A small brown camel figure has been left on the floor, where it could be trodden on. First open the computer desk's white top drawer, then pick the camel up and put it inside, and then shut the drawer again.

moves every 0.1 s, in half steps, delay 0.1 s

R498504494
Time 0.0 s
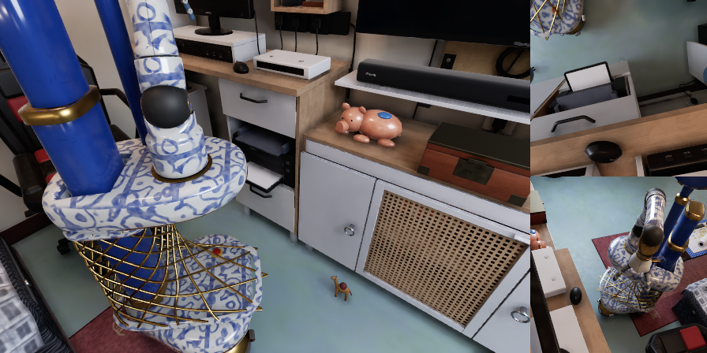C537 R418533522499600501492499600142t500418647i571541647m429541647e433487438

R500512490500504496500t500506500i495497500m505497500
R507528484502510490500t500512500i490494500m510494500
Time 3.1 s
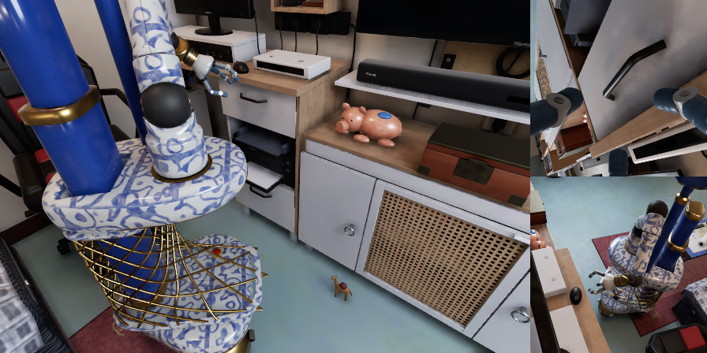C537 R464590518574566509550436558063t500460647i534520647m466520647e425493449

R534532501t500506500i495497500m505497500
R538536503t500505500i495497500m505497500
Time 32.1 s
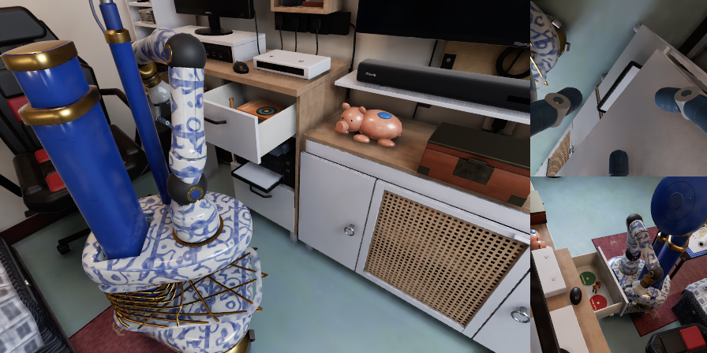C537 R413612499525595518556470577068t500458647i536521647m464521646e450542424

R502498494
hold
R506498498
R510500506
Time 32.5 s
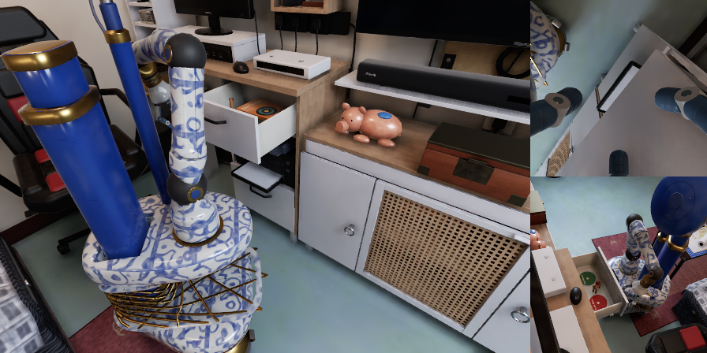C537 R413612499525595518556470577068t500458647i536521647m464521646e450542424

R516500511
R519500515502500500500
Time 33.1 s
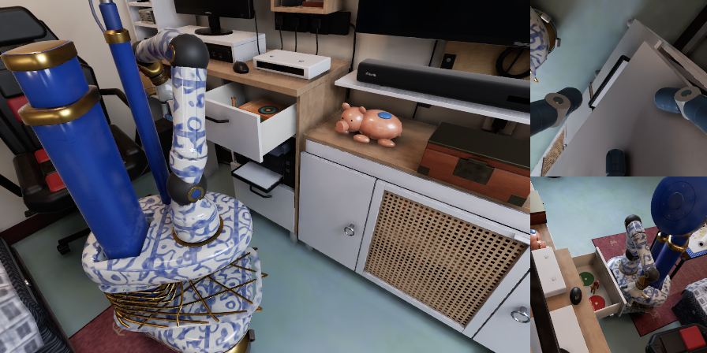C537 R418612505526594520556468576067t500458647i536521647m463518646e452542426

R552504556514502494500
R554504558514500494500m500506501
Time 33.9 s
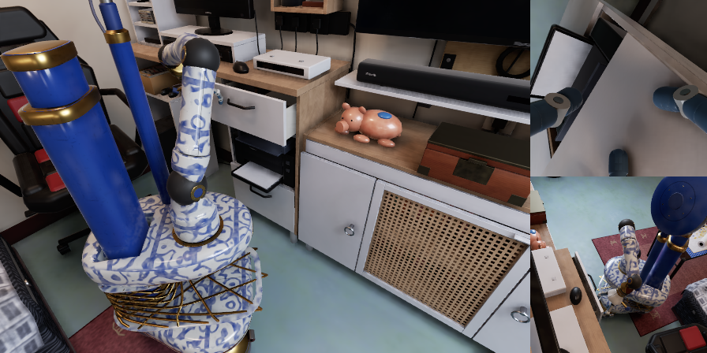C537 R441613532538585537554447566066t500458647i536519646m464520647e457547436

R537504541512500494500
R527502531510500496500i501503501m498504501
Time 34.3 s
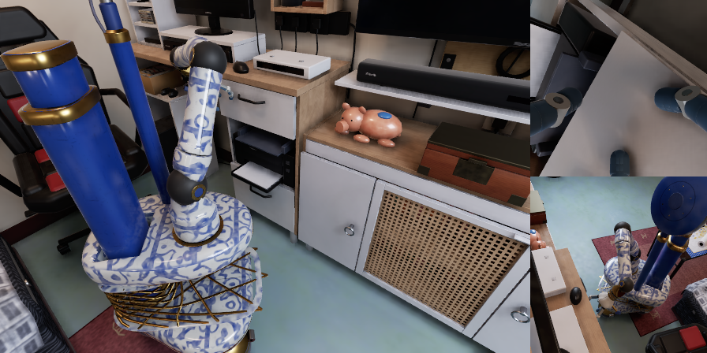C537 R450613542541580542552441562067t500458647i536520646m464522646e460549441

R510500508m498503500
hold
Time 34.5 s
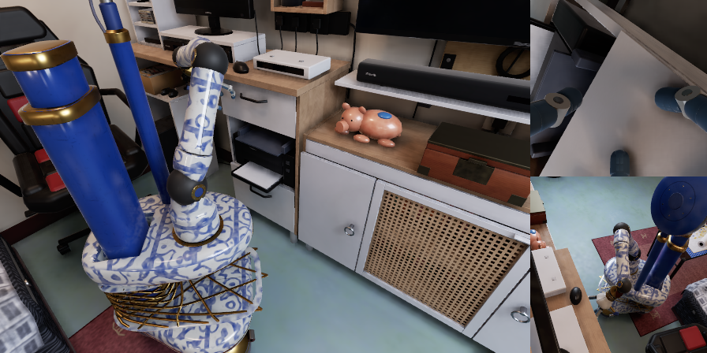C537 R451613544542580543552440561067t500458647i536520646m464521647e461550442

Ri501505501
Ri501506501
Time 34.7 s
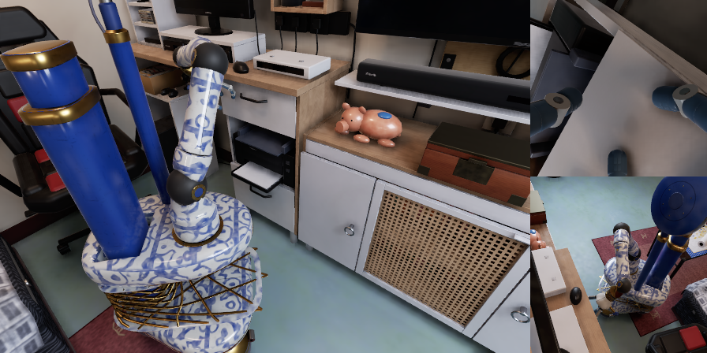C537 R452613545542580543551440561066t500458647i536518646m463520646e461550442

Ri501507501
R498498494t500495500i506510501m494509501
R485492480t500489500i513515501m487513501
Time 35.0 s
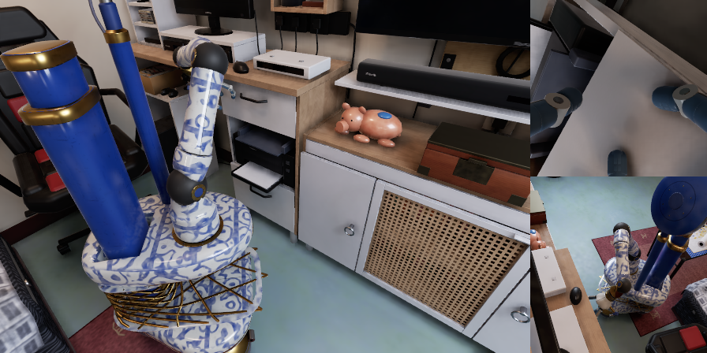C537 R452613544542580543551440561067t500458647i536519646m464520646e461550442

R469480461t500484500i520518499m480516499
R450472440t500483500i523516498m481511499
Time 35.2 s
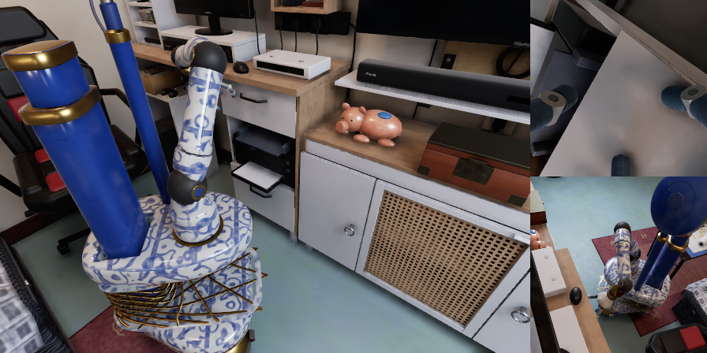C537 R450612542542580543551440561085t500451647i543528647m456529647e460549440

R444468432t500488500i511503499m491502499
R446468432i502497500m498498500e483490479
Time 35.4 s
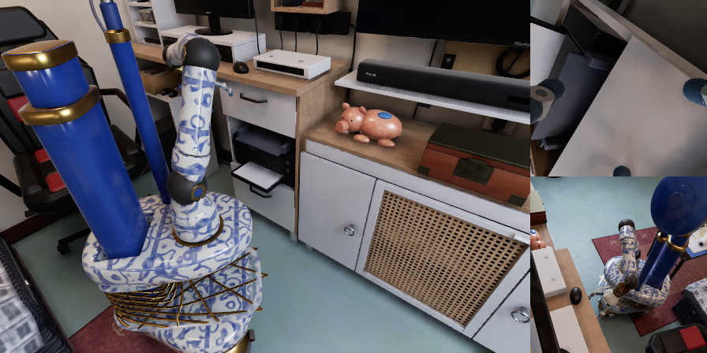C537 R444609535542580544551440561113t500441647i557537646m444536646e456546435

R452472442m502496500e490494486
R464478453e496498498
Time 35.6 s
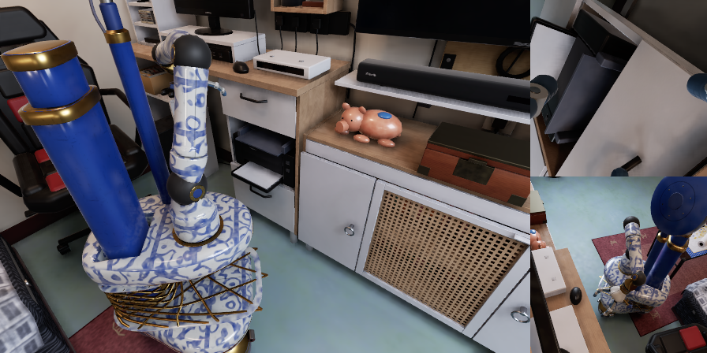C537 R438606529542580544551440561114t500437647i557534646m444533646e452543429

R479486471
R491494484i499499500
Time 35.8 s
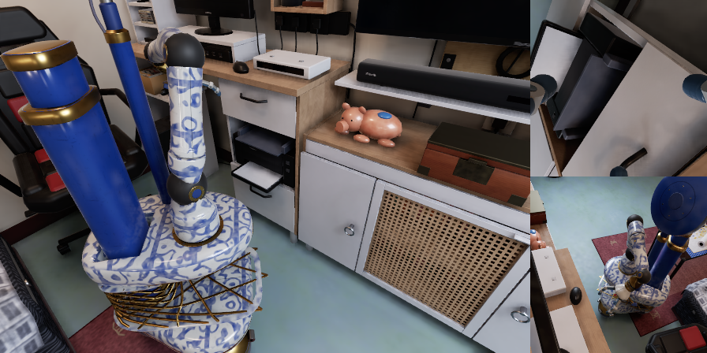C537 R435604526542580544551440561112t500437647i556533646m445532646e449542425

hold
hold
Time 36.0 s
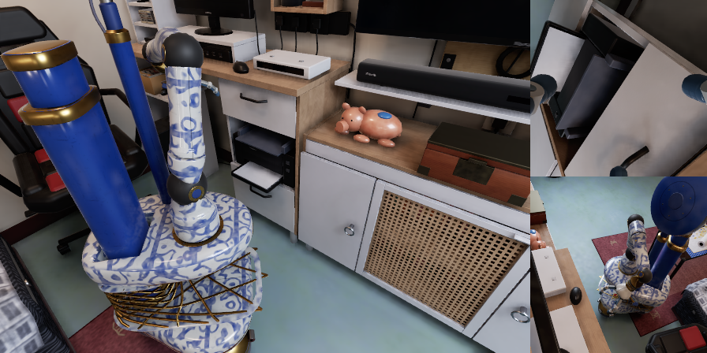C537 R434604524542580543551440561111t500437647i555532646m445532646e448541424

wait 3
R502496492
hold
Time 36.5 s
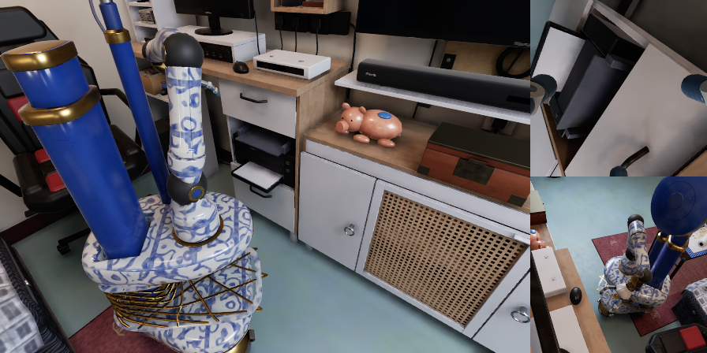C537 R434604524542580543551440561111t500437647i555532646m445532646e449541424

R500498494502500500500
hold
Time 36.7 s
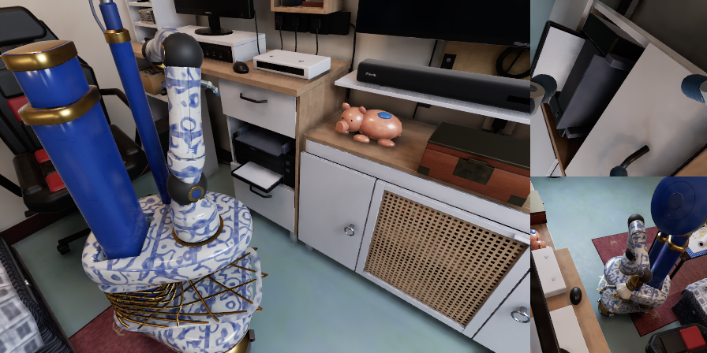C537 R434603524542580543551440561111t500437647i555532646m445532646e448541424

hold
hold
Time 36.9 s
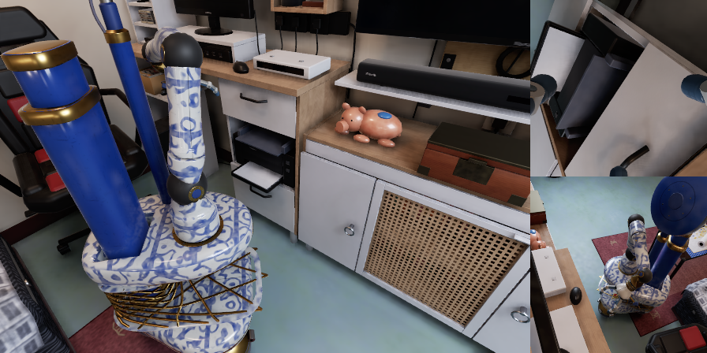C537 R434603524542580543551440561111t500437647i555532646m445532646e448541424

hold
hold
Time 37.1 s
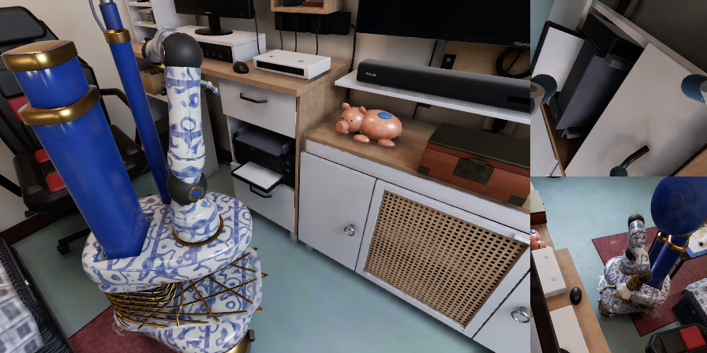C537 R434603524542580543551440561111t500437647i555532646m445532646e448541424

hold
hold
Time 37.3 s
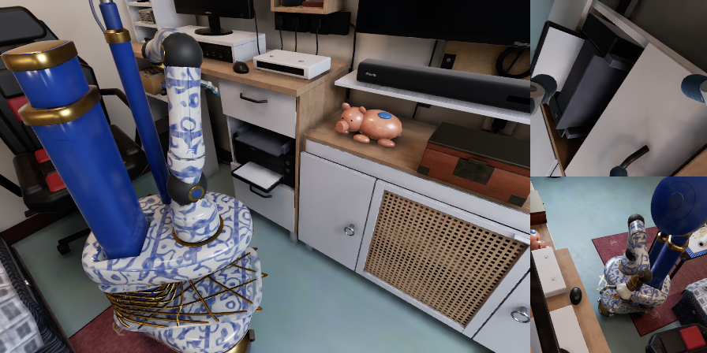C537 R434603524542580543551440561111t500437647i555532646m445532646e448541424

hold
hold
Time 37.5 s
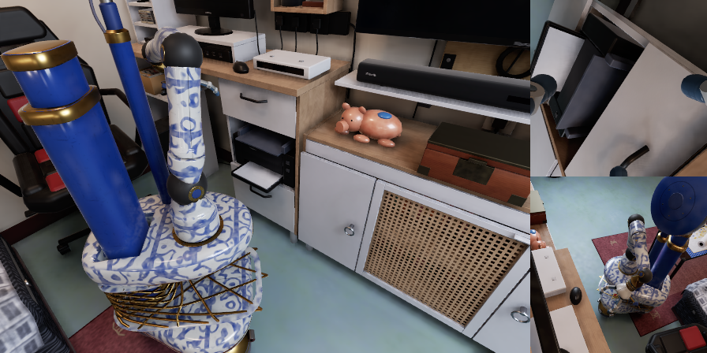C537 R434603524542580543551440561111t500437647i555532646m445532646e448541424

done
